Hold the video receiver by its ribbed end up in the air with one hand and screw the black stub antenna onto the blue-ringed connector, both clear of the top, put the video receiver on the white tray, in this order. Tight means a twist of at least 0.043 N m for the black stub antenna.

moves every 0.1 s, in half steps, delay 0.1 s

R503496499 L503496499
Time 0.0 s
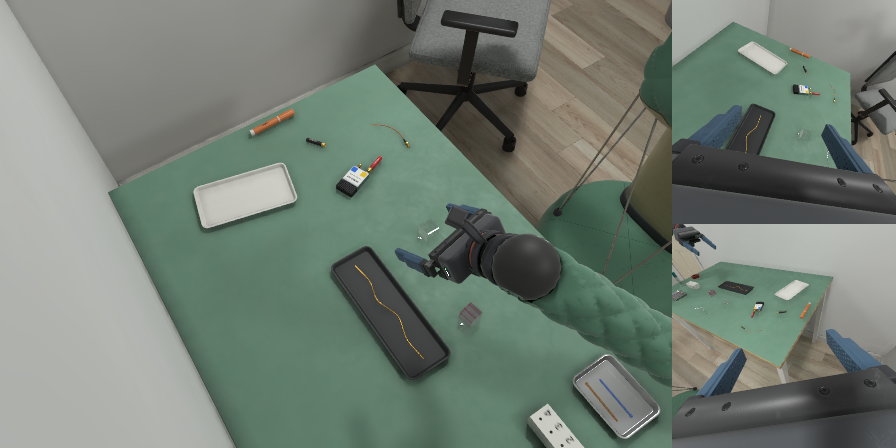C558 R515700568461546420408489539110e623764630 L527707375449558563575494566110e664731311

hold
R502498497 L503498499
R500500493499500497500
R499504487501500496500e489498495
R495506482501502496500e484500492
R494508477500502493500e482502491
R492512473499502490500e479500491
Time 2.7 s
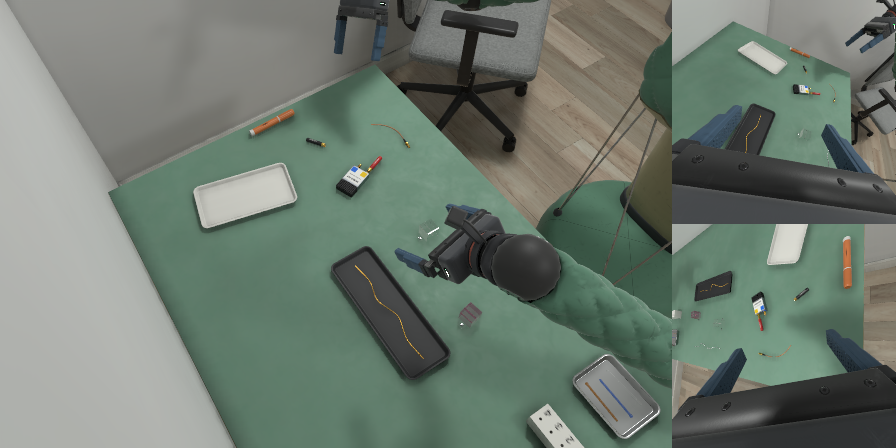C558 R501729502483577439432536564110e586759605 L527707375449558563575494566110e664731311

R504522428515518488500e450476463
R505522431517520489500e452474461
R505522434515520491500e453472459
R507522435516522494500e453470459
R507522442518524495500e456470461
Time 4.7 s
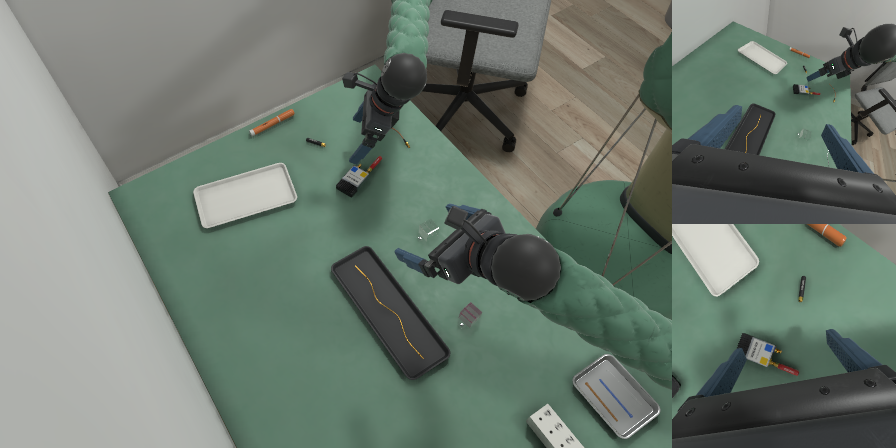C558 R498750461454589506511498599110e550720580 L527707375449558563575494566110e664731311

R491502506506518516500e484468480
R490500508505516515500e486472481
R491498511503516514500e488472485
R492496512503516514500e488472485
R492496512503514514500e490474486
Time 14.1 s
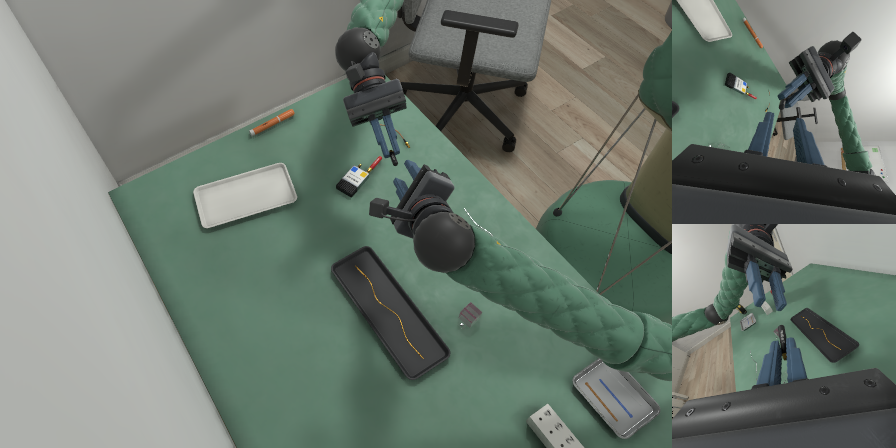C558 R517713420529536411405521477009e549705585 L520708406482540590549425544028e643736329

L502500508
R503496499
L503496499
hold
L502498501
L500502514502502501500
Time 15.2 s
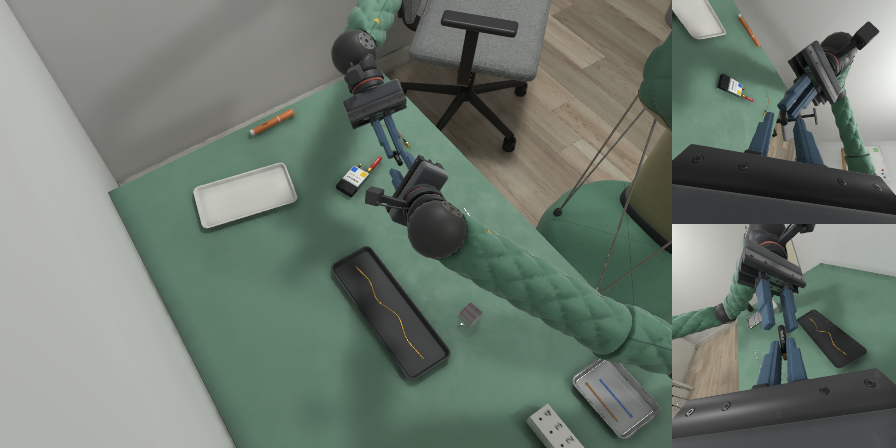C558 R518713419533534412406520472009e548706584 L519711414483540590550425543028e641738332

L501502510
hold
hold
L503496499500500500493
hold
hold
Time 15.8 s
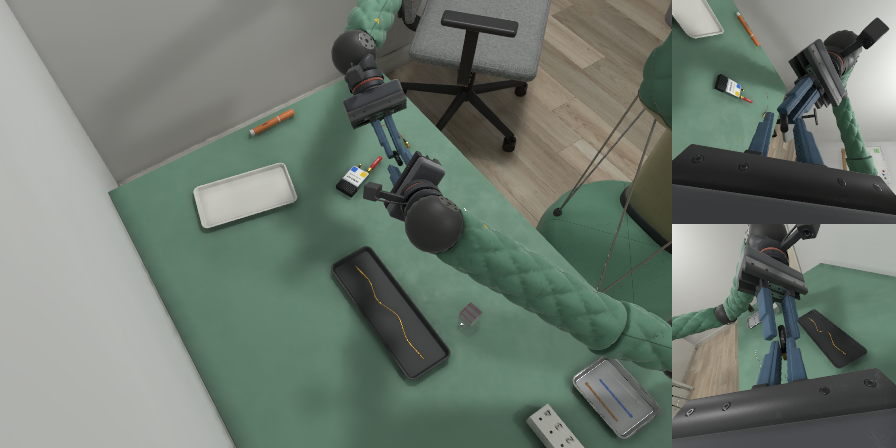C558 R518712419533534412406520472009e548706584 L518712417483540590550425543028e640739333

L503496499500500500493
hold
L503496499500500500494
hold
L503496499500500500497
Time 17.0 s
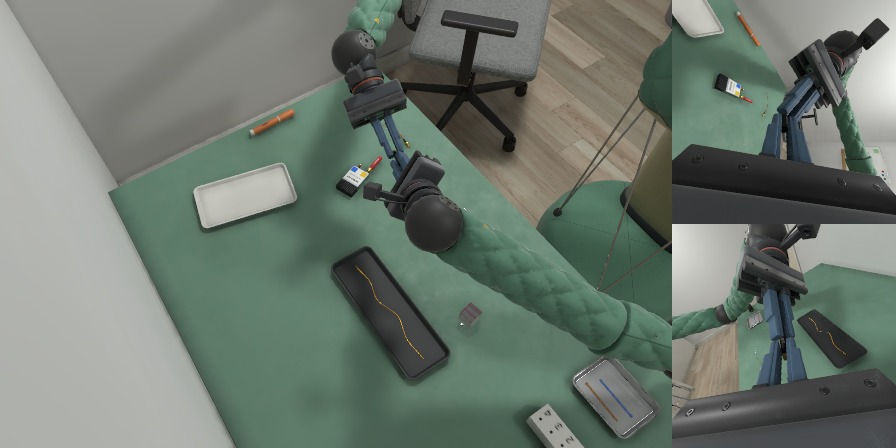C558 R518712419533534412406520472013e548706584 L518712417483540590549424543009e640738333

R504496498500500500540
R503498499500502500523
R503498499
R503496502 L502496497
R496494514503502502500 L506488480
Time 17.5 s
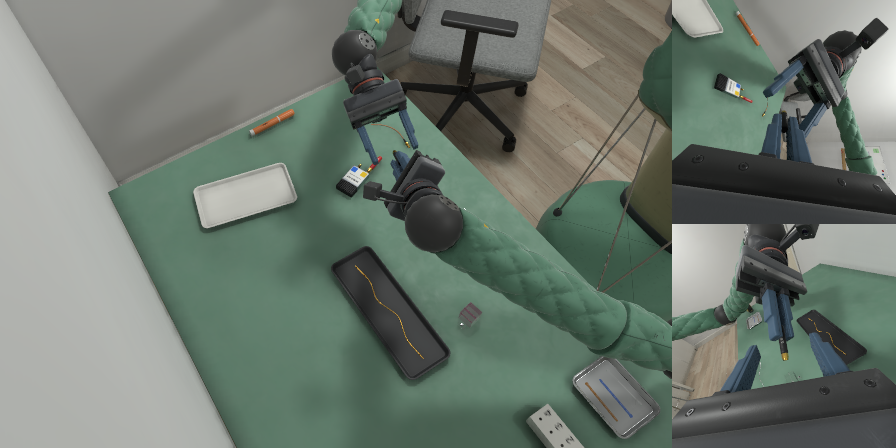C558 R518713419533534412406521473068e549706584 L519712417483540590549424543009e640738333

R488494528506506502500 L509480461500498500500
R482508541511516502500 L510472452496486502500
R480528544517524504500 L508472459489474502500
R479542543521528504500 L503470478484468502500
R478546541521530504500 L498466496486466500500
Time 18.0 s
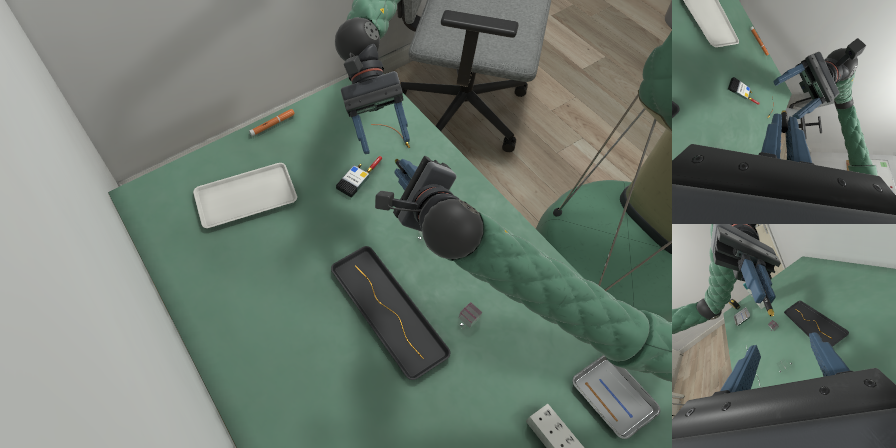C558 R513716428521543412403520487068e552702591 L520707408472544585544427552009e644735327

R478552541521532504500 L494464513486464500500
R479552539521530504500 L496468521484464502500
R480552537522530503500e505470511 L495470526484466502500e490462493
R481550536522530503500 L496472524484466502500
R480550534523530505500 L495474526486466503500
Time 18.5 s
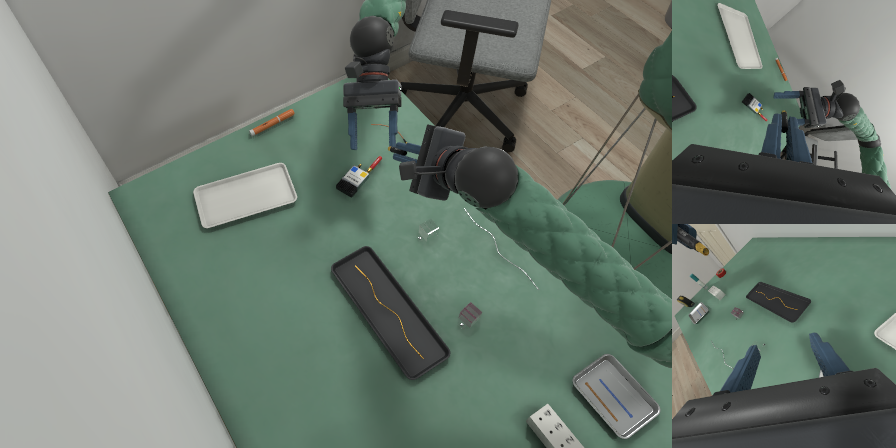C558 R507730438496559419403518517068e556693600 L518700412448554566525436572009e647724320

R480554534523530505500 L497472527486464503500
R480556530521530504500 L496474528484466502500
R480558527521530504500 L497472527484466502500
R480558516521530504500 L497474527486464500500
R481558504522530503500 L498474525486464500500
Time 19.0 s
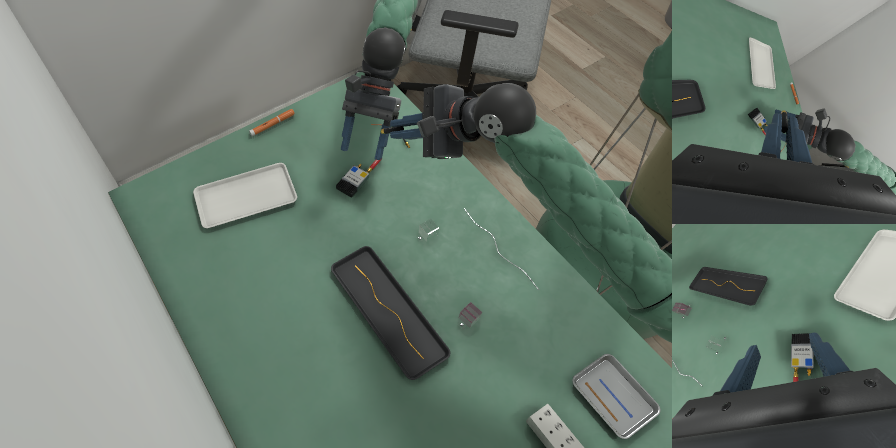C558 R501746446474572436411508545068e556690601 L516694419430560539501447585009e641712321

R483554493519526503500e469506446 L498472525484466502500
R486548488515520503500 L498472525484466502500
R492528490508512503500 L501470527484464502500
L501470527484466502500
L501470527484466502500e454450548
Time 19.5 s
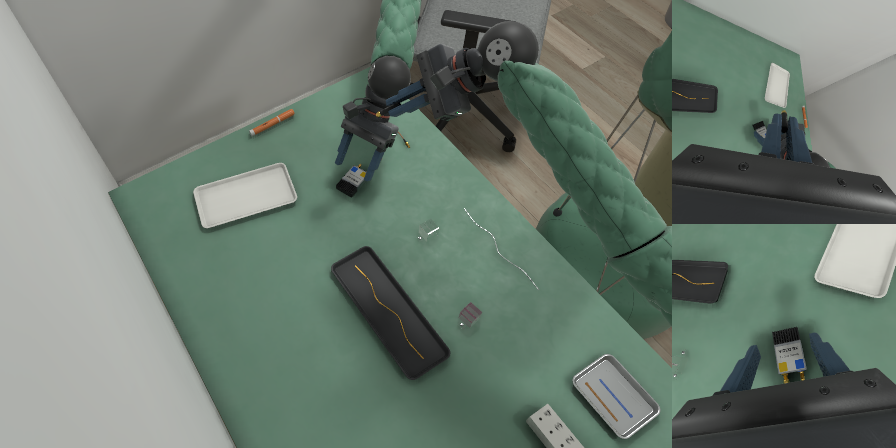C558 R497758445463579451420500560068e551692592 L515687426422562507474458587009e630699329

Re494504491 L502472523486466500500e456448552
L503480517490476501500
L504494505
hold
R504496498
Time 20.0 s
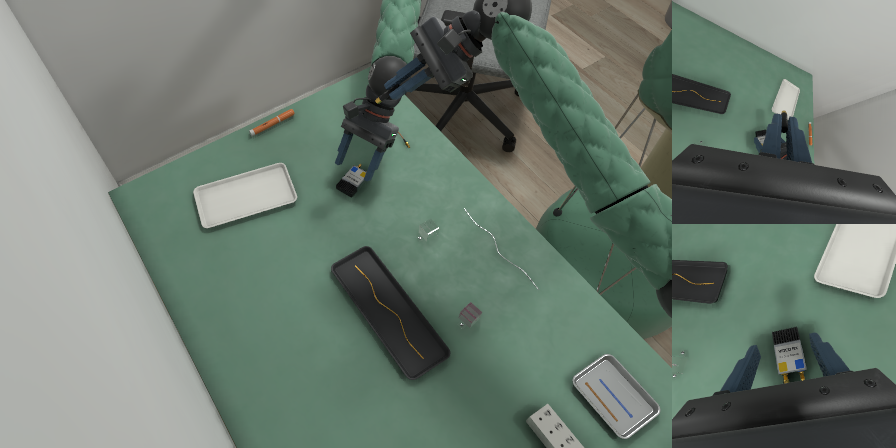C558 R497758445463579451420500560068e551692592 L514683430423562486457465584009e622689338

hold
R502496501
hold
R502496501 L503496499
hold
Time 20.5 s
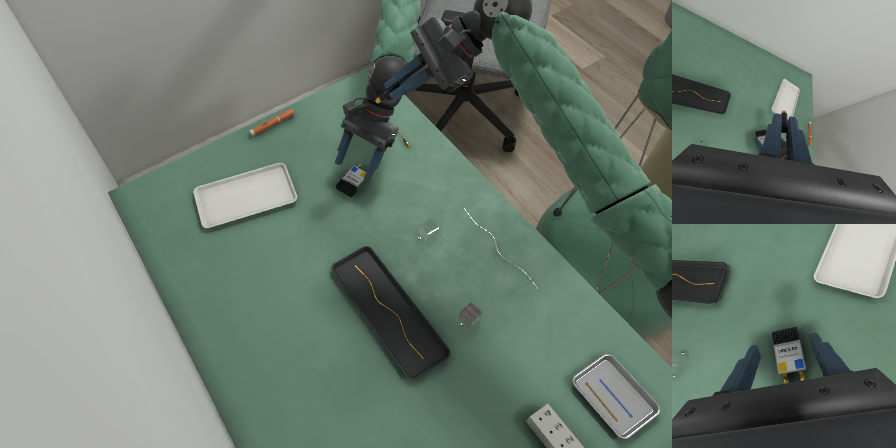C558 R497758445463579451420500560068e551692592 L514683431423562487458465584009e622689338

L504496501
hold
hold
R496510492 L503498499527478506500
R488522485 L503498499556456510500
R484530480 L503500499569446512500
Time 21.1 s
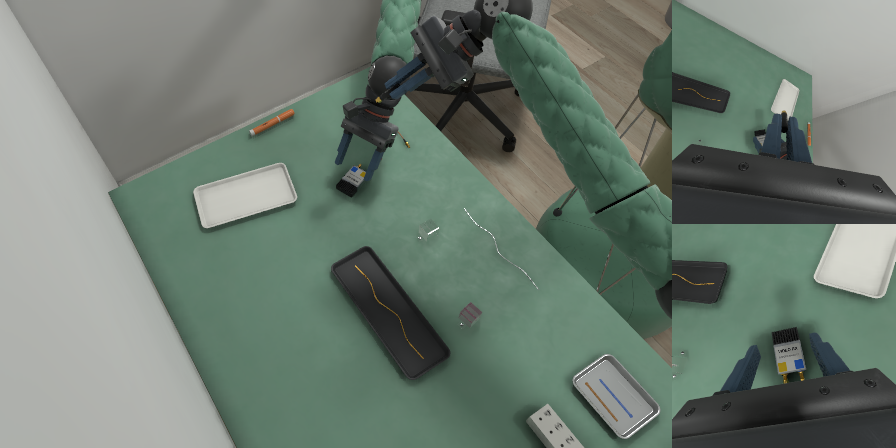C558 R497758445463579451420500560068e551692591 L515683431422562486454459579009e622691338

R487528480501500498500 L501496498569444512500
R490522482 L503496499569444512500e482576541
R494516487 L504496501566444512500e490540522
R495514489 L504496501568442514500e492540523
R497510491 L504494498562448512500
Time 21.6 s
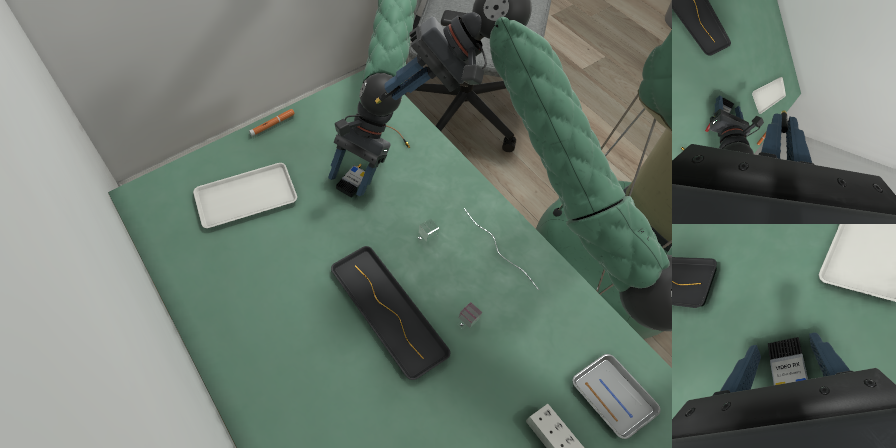C558 R493766440464579451420500560068e548695586 L514684431423562487436424512009e618708346

L502498501542466509500
R502502497 L501500498517486504500
L503496499
hold
hold
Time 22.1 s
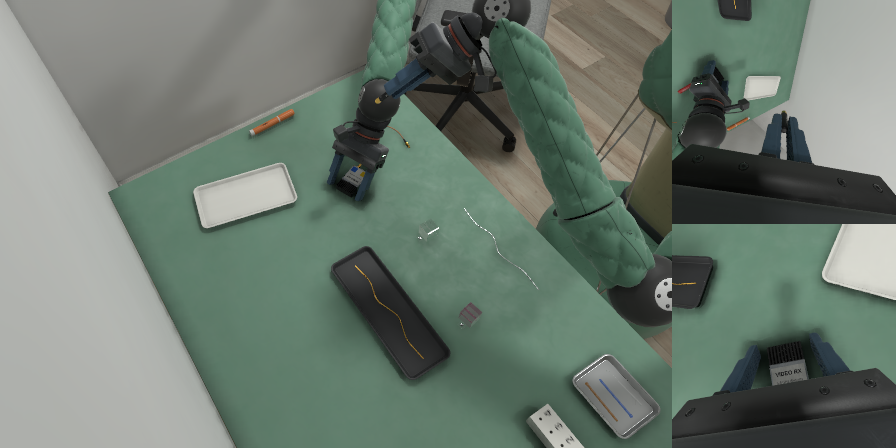C558 R492768439463579451420500560068e548696584 L514683431423562486443422473009e617715350

hold
hold
R503496499
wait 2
R503496499502500501460
R503496499502500501460
R504496498500500500460
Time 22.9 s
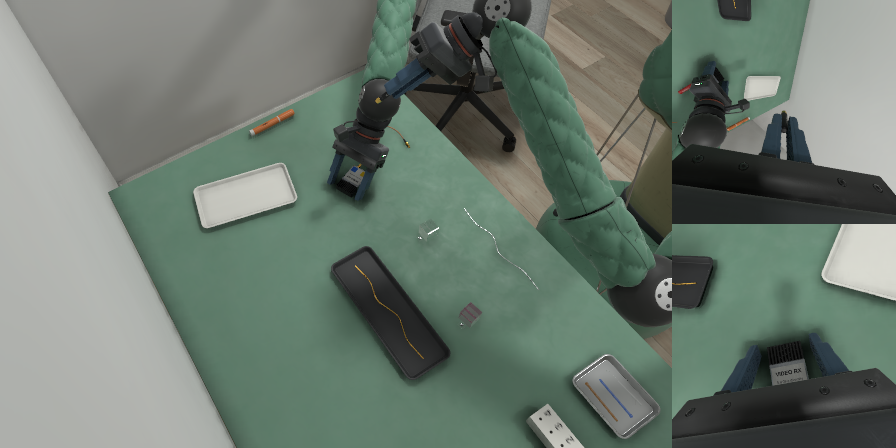C558 R492767439463579452420500560056e547696584 L514683431423562486443422474009e617715350

R503498499500500500460
R503498499500500500490
R503498499500500500490
R503486499498502499490
R503468499498504496500
R503450499497510491500
R504444498493518481500e496484492
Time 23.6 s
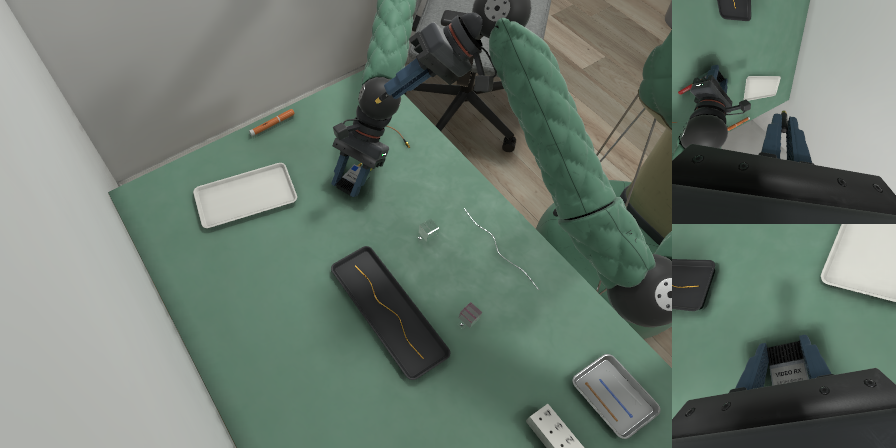C558 R492765439464579451421501561043e548696584 L514683431423562486443422474009e617715350

R501442496492524476500e493484486
R494442491490526475500e490484479
R492446487492526473500
R488446485492526473500
R489446483490526475500
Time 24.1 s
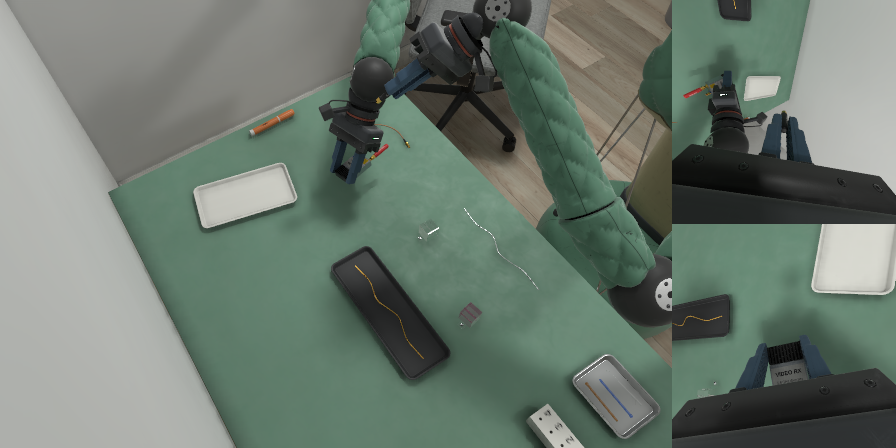C558 R491752437471583452437521575043e547690583 L514683431423562486443422474009e617715350

R488446482489526473500
R486446481489526473500
R484446480490526475500
R485448478492526473500
R484448477492526473500
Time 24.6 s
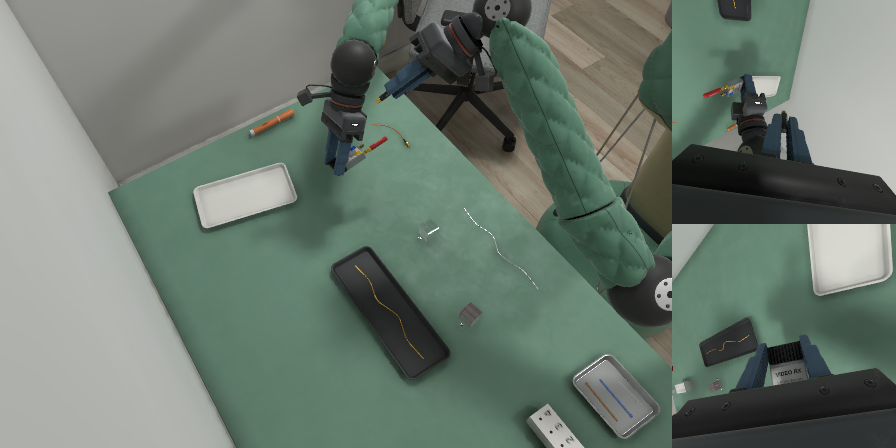C558 R487739433479584450464540584043e545688578 L514683431423562486443422474009e617715350

R483450479490526475500
R483448479490526475500e488492463
R484448480489526473500e488490463 Le501506503
R484446477489526473500
R483446479489528473500 L497502498506496502500
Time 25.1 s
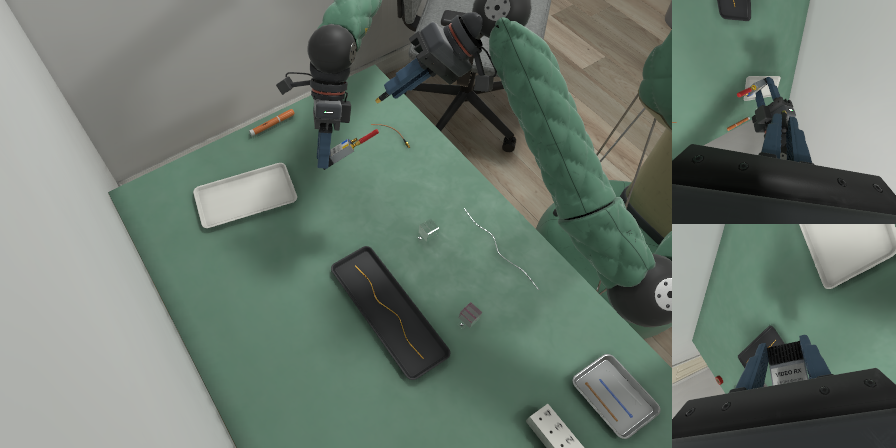C558 R482726428488584447495553585043e542684571 L514683431423562486443422474009e617715350

R484446477492526473500 L483512496518486502500
R483452479490524475500 L474522495526480505500e496534521
R483452479490524475500 L470524495527478506500e495540526
R488460485493520481500 L471522493527478506500
R498476492497510491500 L471524493526480505500
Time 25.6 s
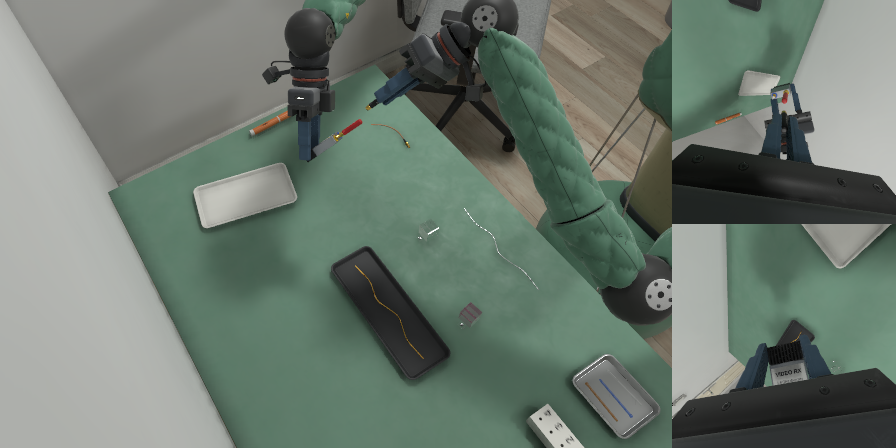C558 R476713422496581441531557576043e540681564 L508688430423562486450428452009e616723355

L471520493517486504500
L473520494508492503500
L481514497
L492506497
R504496498
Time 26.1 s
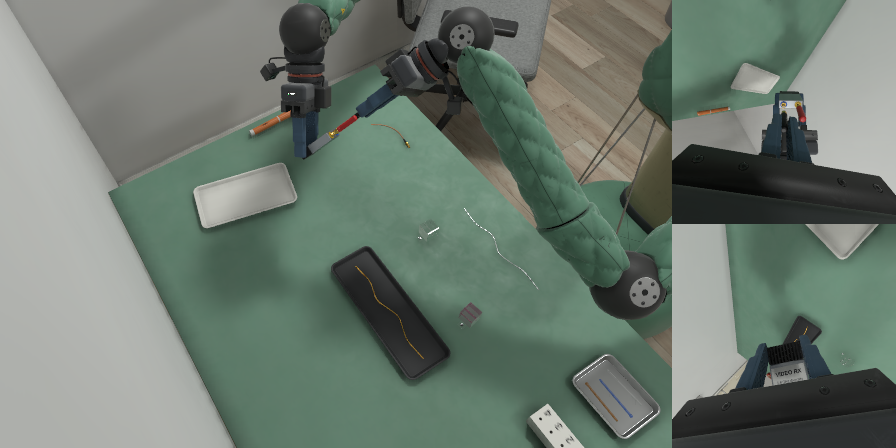C558 R476712421496580440534557575043e540681564 L501694428423562486457432441009e615727358

hold
hold
L498502499
L495508497
L493510496
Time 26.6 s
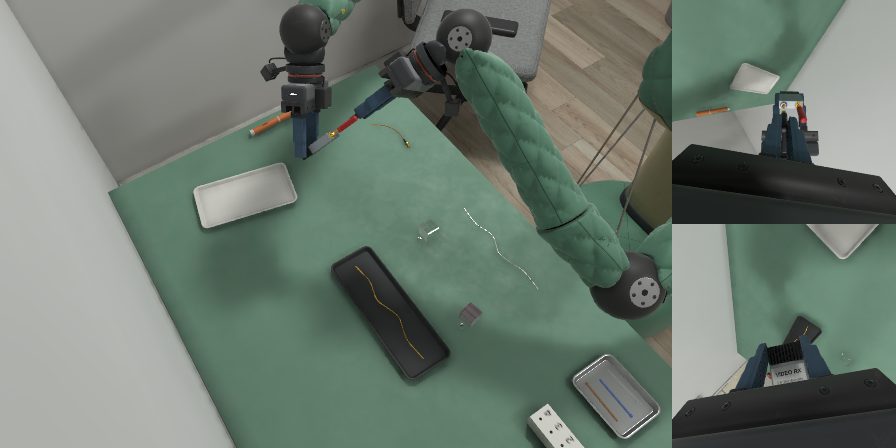C558 R476712421496580440533557575043e540681564 L501694428423562486457432441009e616727359

R503496499 L493506496
L494502498
L496500499
L498500499
L498502499
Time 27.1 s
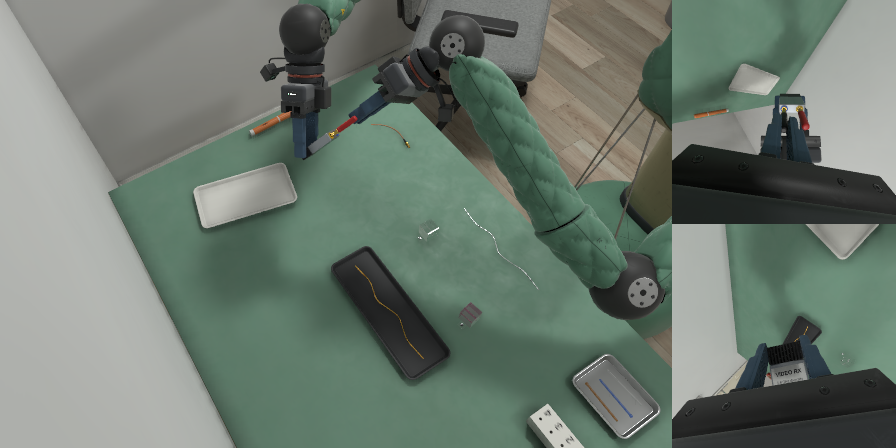C558 R476712421496580440533557575043e540681564 L498696428423562486457432441009e616728359

L498500499
hold
hold
hold
L503498499466530494500
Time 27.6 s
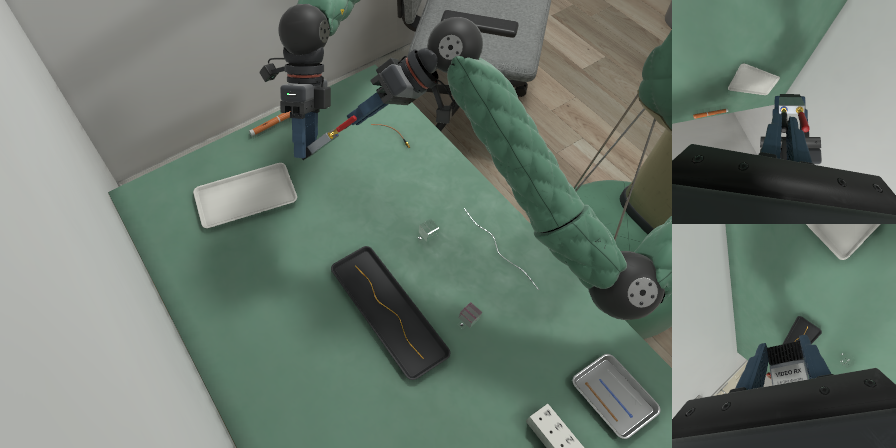C558 R476712421496580440533557575043e540682564 L498697428423562486457432441009e616728359

L503498499429558487500
L501496498412572485500
L503496499410572484500e505400453
L503496499409572485500
L501496498409574485500
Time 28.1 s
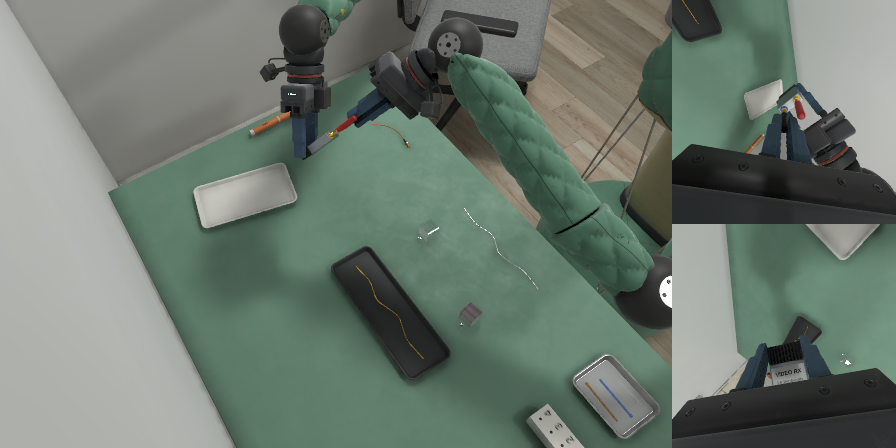C558 R476712421496580440533558575043e540682564 L498697428423562487437425520009e617711348

L501498498412572485500
L501496498409572485500
Re495508482 L502496501409572485500e506406487
L502496501409574485500
L503496499411574487500
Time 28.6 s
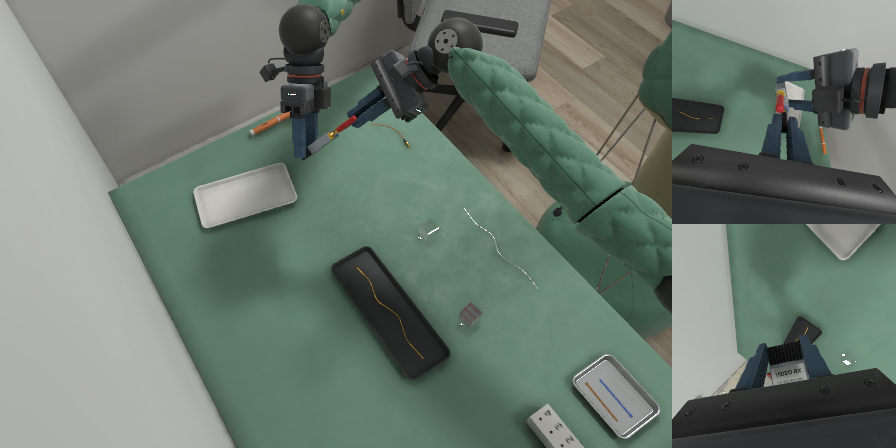C558 R475712421496580440533558575043e540682564 L498697428423562487476490597009e621680339

L503498499411574487500
L500496500409574485500
L502496501412572485500e505422515
Re497502486 L502496501412572485500
L502496501411574487500
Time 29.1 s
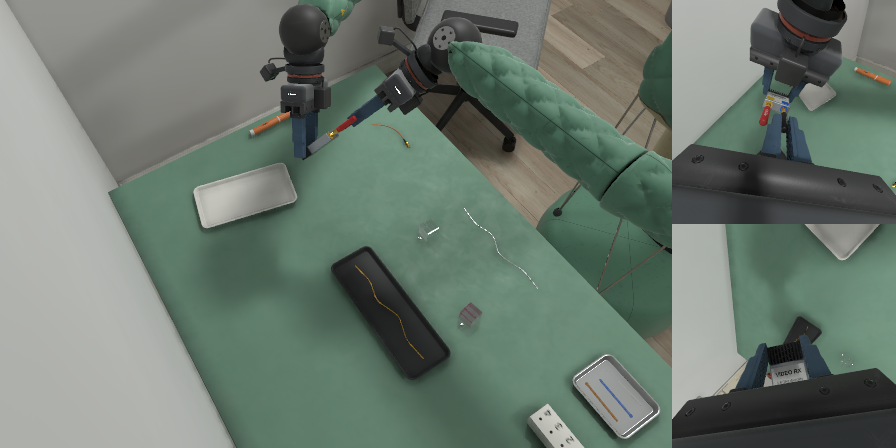C558 R476712421496580440534557575043e540682564 L498697427423563487533557575009e624662340

L502496501411574487500
L503498499412574485500e503432528
L503498499410574484500
L502496501410574484500
L502498501410574484500
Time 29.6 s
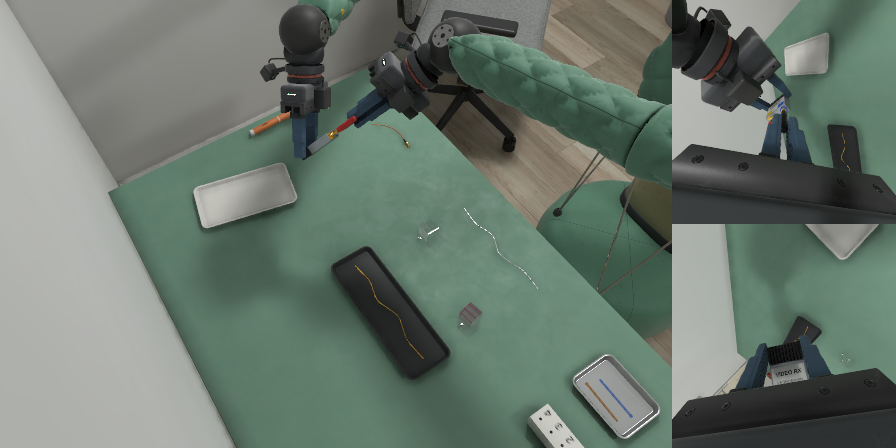C558 R476712421496580441534557575043e540681564 L498697427423563487564575481009e627640345

L503496499412572485500e500442543
L503498499410572484500
L503496499409574485500
L502496501410574484500
L503498499412570485500e497450558
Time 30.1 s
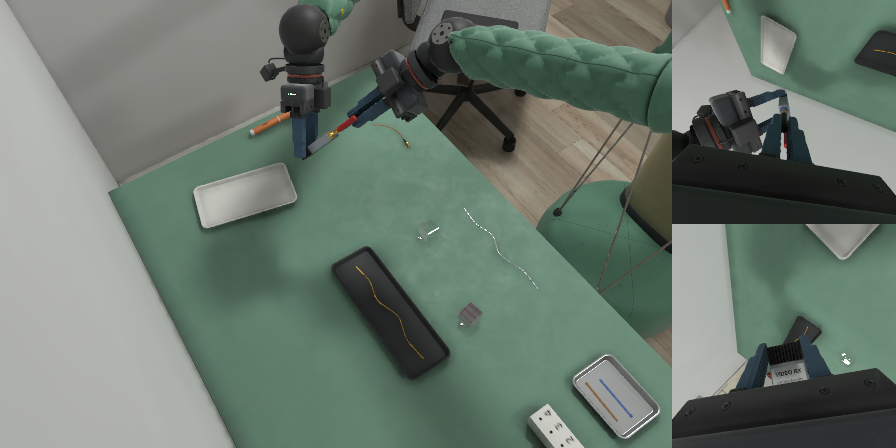C558 R476712421496580440534557575043e540681564 L498697427423562487531518407009e631622354

L502496501409572485500
L502496501412572485500
L502496501412572485500
L503498499409574485500e495460569
L503498499409572485500
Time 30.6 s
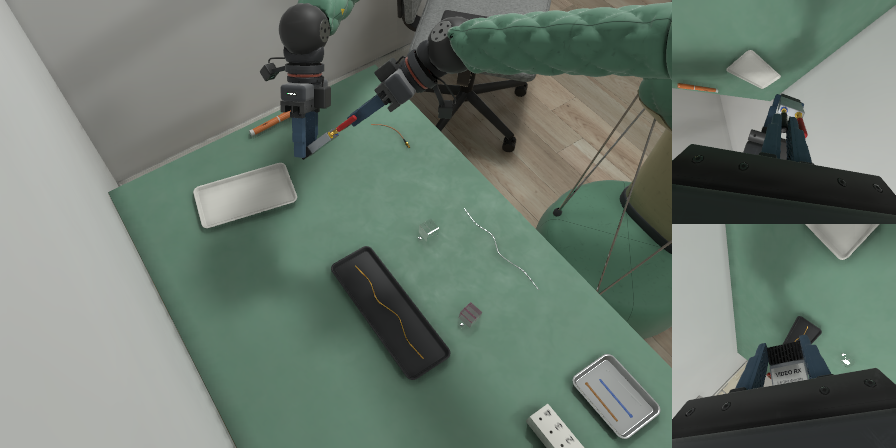C558 R476712421496580440534557575043e540681564 L498697427423563486467444424009e634607368

L502496501415568487500
L502496501446544491500
hold
L501498498497502501500
hold
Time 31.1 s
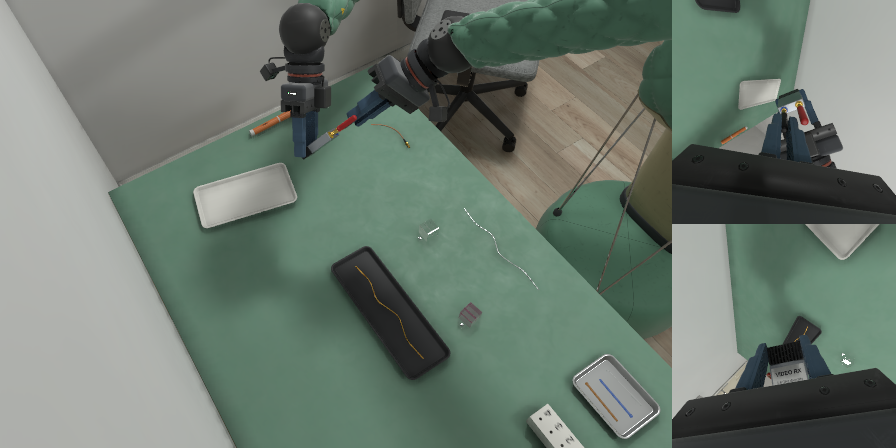C558 R476712421496580440534557575043e540681564 L498697427423562486441422477009e636597381

hold
L502496501502500501506
hold
hold
hold
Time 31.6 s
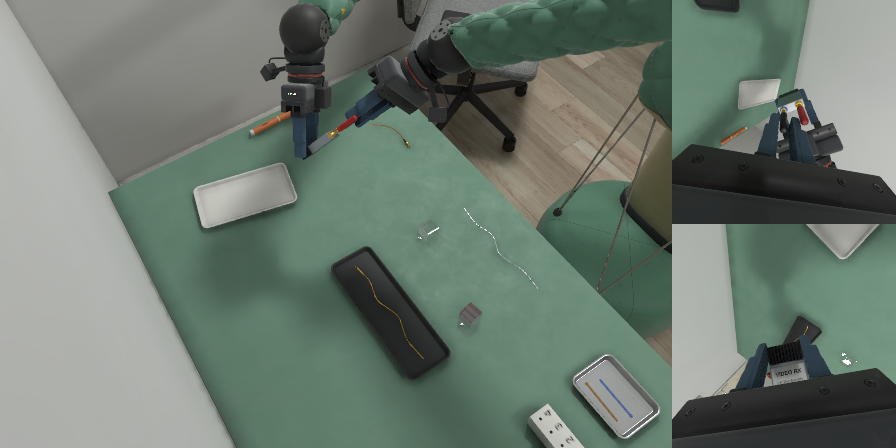C558 R476712421496580440533557575043e540681564 L497697427423562486442422477015e636597381

L504496501506494502500
L504496501536470507500
L504498501569446512500
L502500497587432514500e471564438
L502498497590428516500
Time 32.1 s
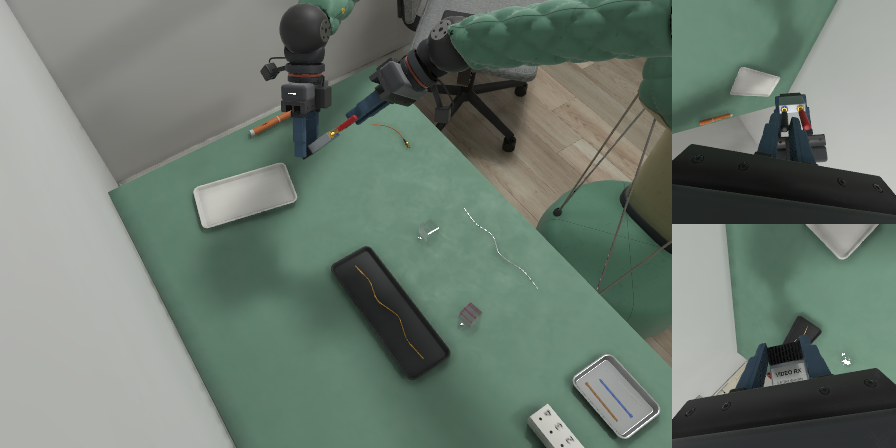C558 R476712421496580440533557575043e540681564 L498697428423562486456433440015e635601375

L503496499592426517500
L504498501592426517500
L504496501590428516500e475576450
L503498499588430515500
L503498499590428516500
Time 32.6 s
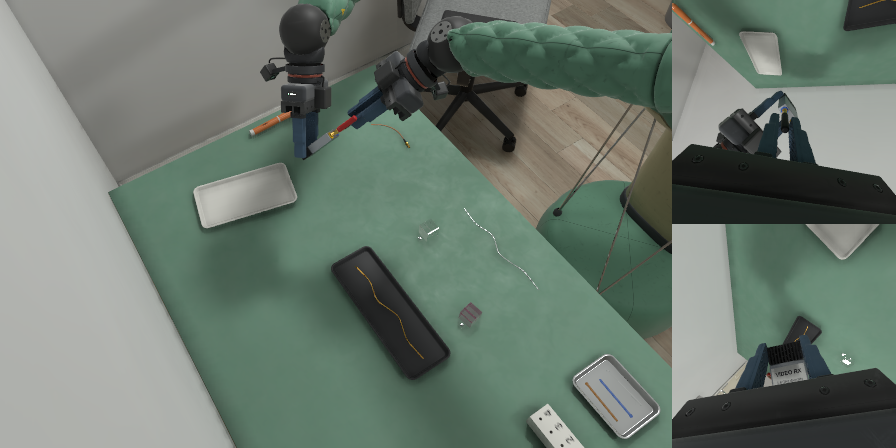C558 R476712421496580440533557575043e540681564 L498697428423563486518501402015e632616359

L503498499592426517500e476580460
R503496499 L503496499590428516500
L503496499590428516500
L503498499590426516500
L503498499590426516500e478584476
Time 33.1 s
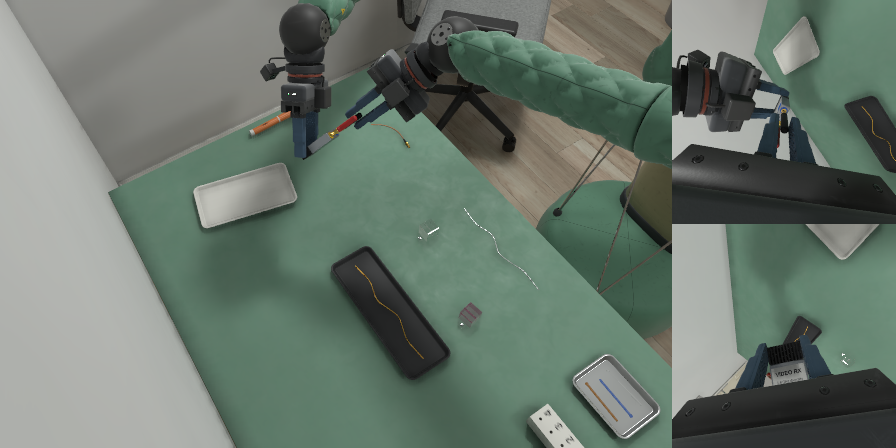C558 R476712421496580440533557575043e540681564 L498697427424563487563568462015e629633348

L503498499590428516500
L503496499589428518500
L504498501592426517500
L503498502590428516500
L503496499587430517500e480592494
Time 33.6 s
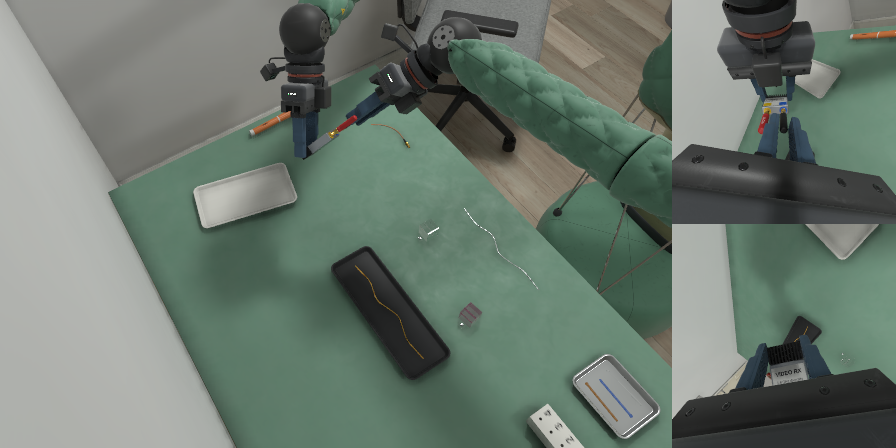C558 R476712421496580440533557575043e540681564 L498697428423563488544566561015e625654341

L503496499589428518500
L503496499590426516500
L503498499588428515500e479596510
L502498501590426516500
L502498501589428518500
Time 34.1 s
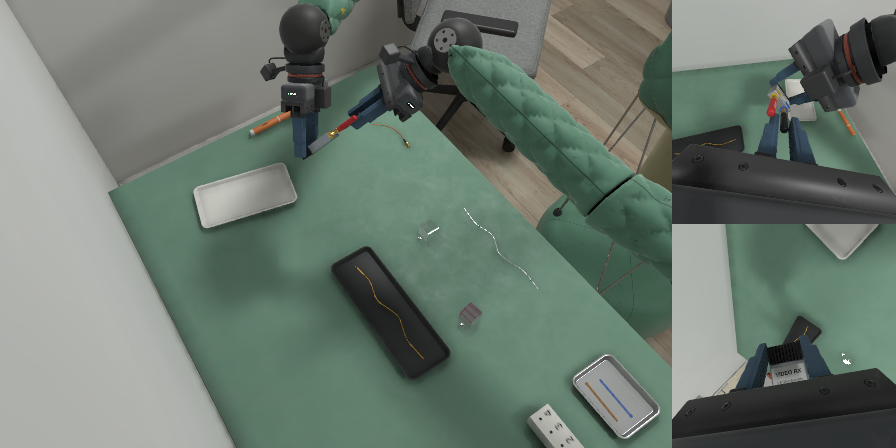C558 R476712421496580440534557575043e540681564 L498697427423562487483499598015e622676339

L503500499592426517500e482602524
L503496499587428517500
L503496499590428516500
L503496499587428517500
L503498499588428515500
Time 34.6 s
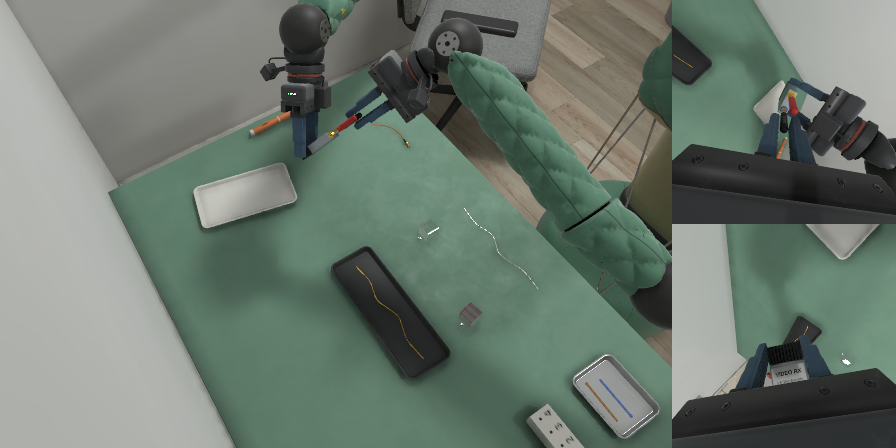C558 R476712421496580440533557575043e540681564 L498697427423562487439431538015e619700343

L502498501588428515500e486598553
L502498501588428515500
L503496499583432516500
L504498501554454512500
L503496499521482504500
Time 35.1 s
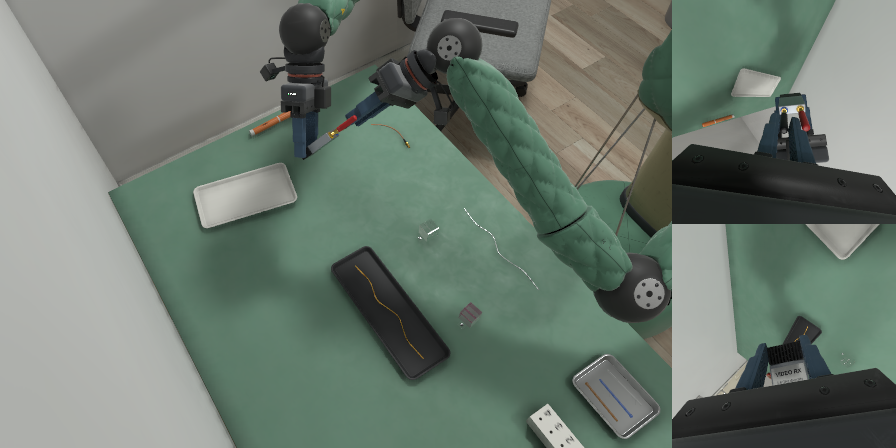C558 R476712421496580440533557575043e540681564 L498697427423562487454431444015e616725356

hold
hold
L504498501499500502494
R503496499
hold
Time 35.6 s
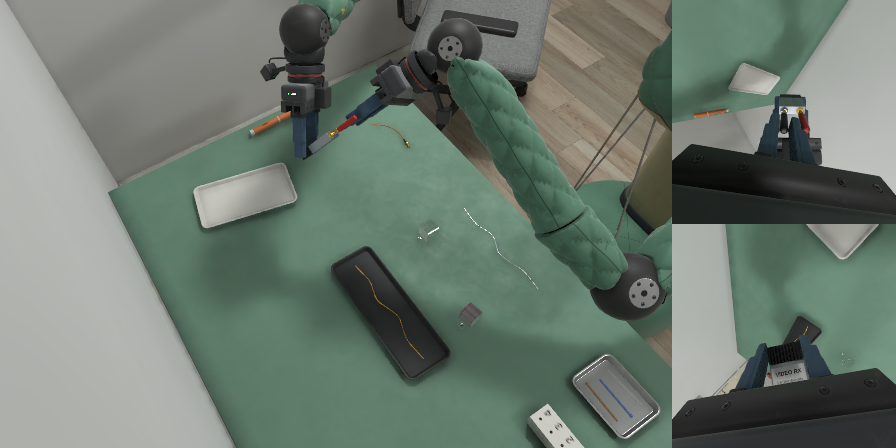C558 R476712421496580440533557575043e540681564 L498697427423562486456432440010e616728359

L503496499498500499497
hold
L503496499500500500497
L503496499496504499500
L503496499466528494500
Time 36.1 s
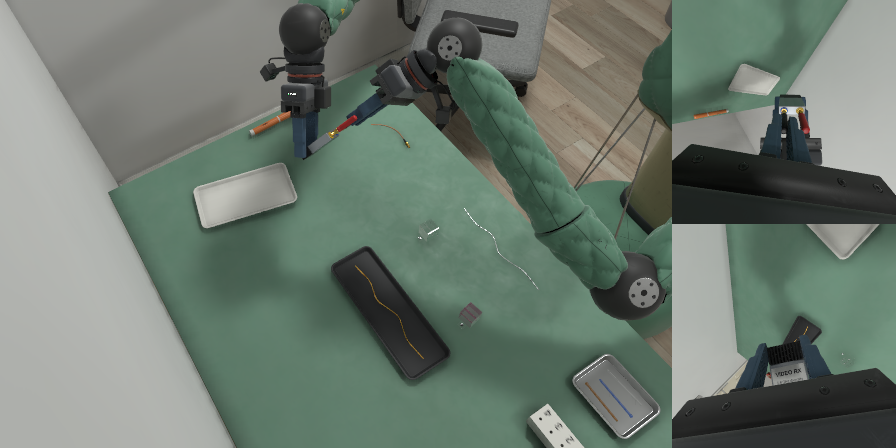C558 R476712421496580440533557575043e540681564 L498697427423562486456432441009e616728359

L504496501431556488500
L504496501412572485500e509408443
L504496501412572485500
L503494499410572484500
L502496501412572485500
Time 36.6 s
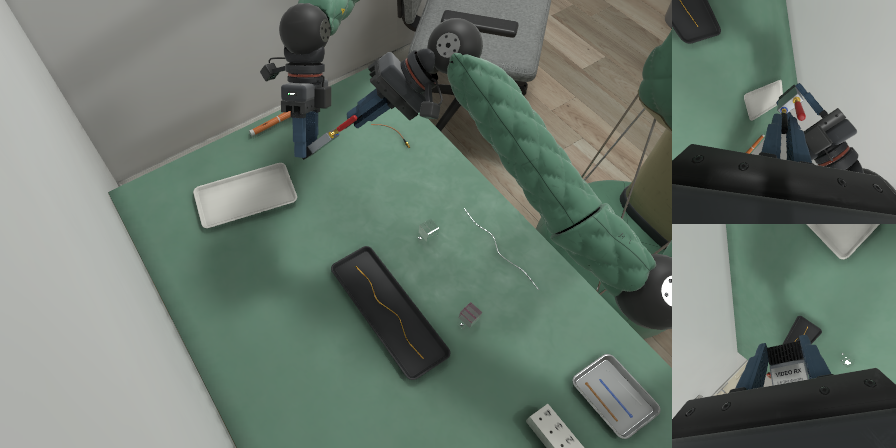C558 R476712421496580440533558575043e540681564 L498697427423562487437425519009e618710347

L502496501412572485500e507404476
L504496501409574485500
L504494501411574487500
L504496501411574487500
L504496501412572485500
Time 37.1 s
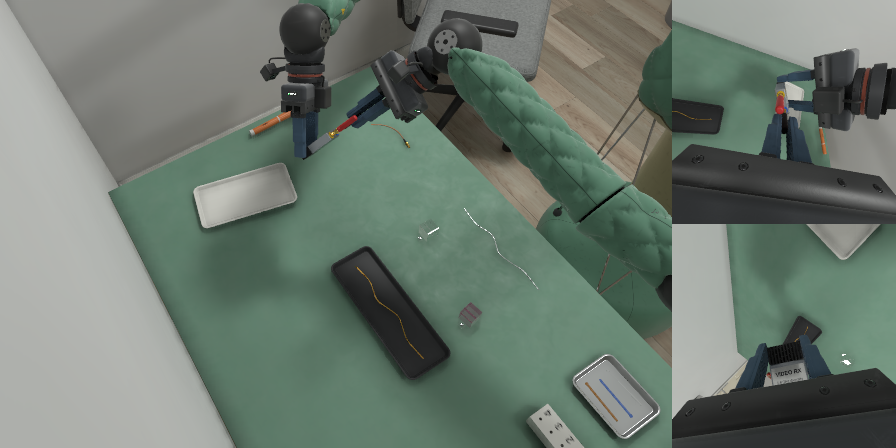C558 R476712421496580440533558575043e540681564 L497697427423562487470482594009e621685340

L503496502410572484500e507414504
L502496501409574485500
L504494501411574487500
L504496501413574486500
L503494499410574484500
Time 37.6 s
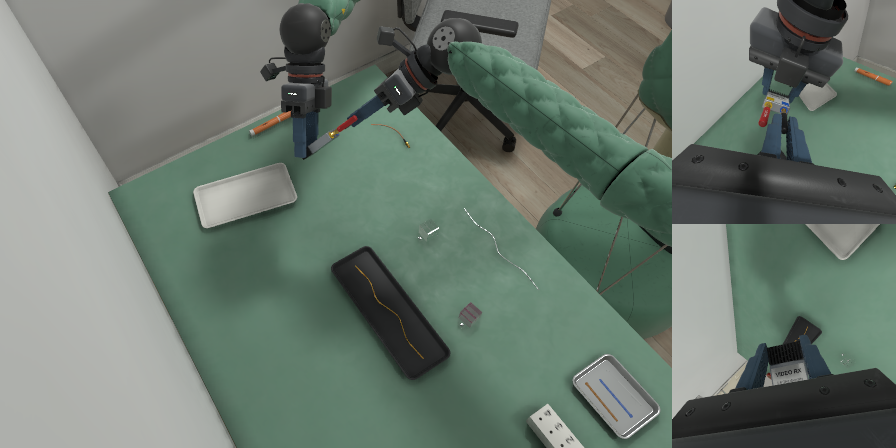C558 R476712421495580440533557575043e540681564 L498697427423562487533557575009e624661340

L504496501412572485500e504428527
L504496501412574485500
L504496501412574485500
L504496501410572484500
L504496501413572483500e501440539
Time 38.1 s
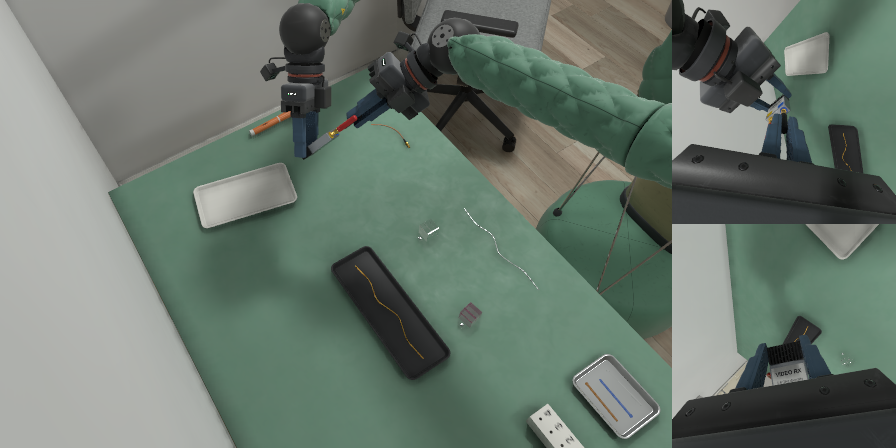C558 R476712421496580440534557575043e540681564 L497697427423562487564575481009e627640345

L504496501410574484500
L504496501412572485500
L504496501410572484500e499446549
L503496499410572484500
L503494499412572485500
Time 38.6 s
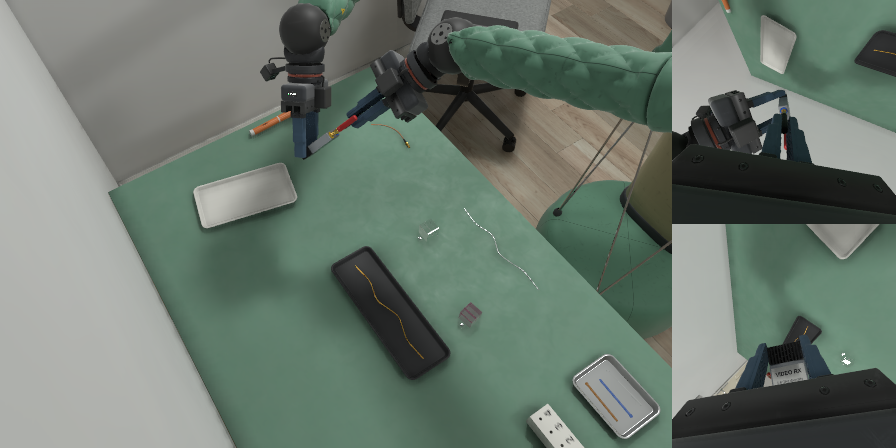C558 R476712421496580440533557575043e540681564 L497697427423562486531517406009e630622355

L504496501410572484500e500454558
L504494501410572484500
L504494501412572485500
L503494499412572485500e498460565
L503496499409574485500
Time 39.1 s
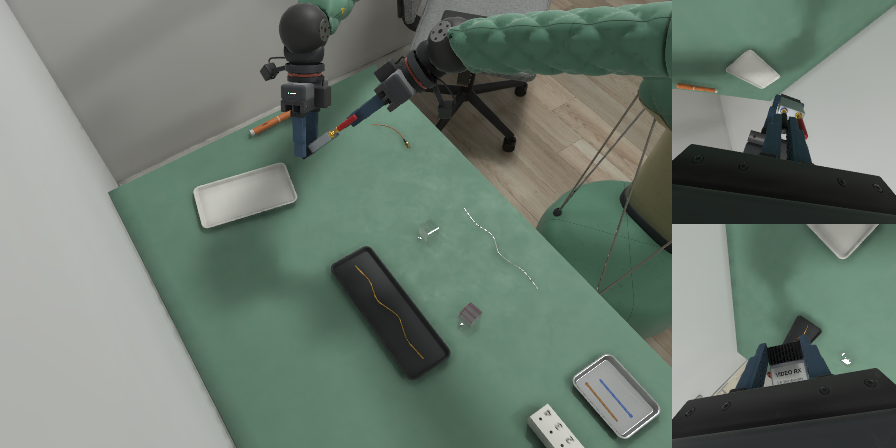C558 R476712421496580440534557575043e540681564 L497697427423562486462438431009e634604372

L504496501413570486500
L504496501446544491500
hold
hold
hold
